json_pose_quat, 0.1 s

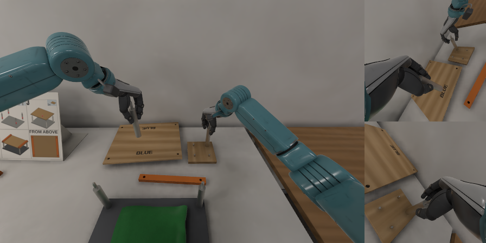R 668 -117 120, 0 0 -100, 95 32 0, 31, tips 15 24 124, 22 70 126, 4 70 125. L 559 154 257, 0 0 -100, -91 41 0, 12, tips 15 -32 124, 21 -59 126, 4 -58 125. Base. Head 0 36. Camera 186 0 506, 81 0 -58, 0 -100 0
{"right": {"position": [0.668, -0.117, 0.120], "rotation": [0.002, -0.585, -0.811, 0.001], "gripper": 0.031, "thumb": [0.015, 0.024, 0.124], "index": [0.022, 0.070, 0.126], "middle": [0.004, 0.070, 0.125]}, "left": {"position": [0.559, 0.154, 0.257], "rotation": [0.001, -0.542, 0.841, 0.002], "gripper": 0.012, "thumb": [0.015, -0.032, 0.124], "index": [0.021, -0.059, 0.126], "middle": [0.004, -0.058, 0.125]}, "base": [0.000, 0.000, 0.000], "head": [-0.001, 0.620]}

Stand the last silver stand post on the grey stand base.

{"right": {"position": [0.668, -0.117, 0.098], "rotation": [0.001, -0.585, -0.811, 0.000], "gripper": 0.032, "thumb": [0.015, 0.023, 0.124], "middle": [0.004, 0.071, 0.125]}, "left": {"gripper": 0.000, "thumb": [0.016, -0.051, 0.118], "index": [0.020, -0.046, 0.121], "middle": [0.004, -0.051, 0.123]}}
